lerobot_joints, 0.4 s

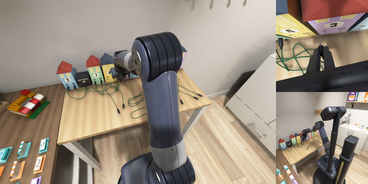R joints -7 35 81 2 40 -4, 624 76 75, 42 8 -91, 16 -99 -1, 11. Torso joints 326. Base. Head -16 48. Camera 17 131 600, 64 -19 -74, -28 -96 0
{"j1.pos": -7.1, "j2.pos": 34.6, "j3.pos": 80.5, "j4.pos": 2.2, "j5.pos": 39.7, "j6.pos": -3.6, "grip.pos": 10, "t1.pos": 326.2, "forward.pos": 0.0, "left.pos": 0.0, "turn_left.pos": 0.0, "pan.pos": -16.4, "tilt.pos": 47.8}

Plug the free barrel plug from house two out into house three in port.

{"j1.pos": -7.7, "j2.pos": 38.4, "j3.pos": 78.9, "j4.pos": -4.7, "j5.pos": 37.8, "j6.pos": 10.9, "grip.pos": 0, "t1.pos": 326.2, "forward.pos": 0.0, "left.pos": 0.0, "turn_left.pos": 0.0, "pan.pos": -16.4, "tilt.pos": 47.8}
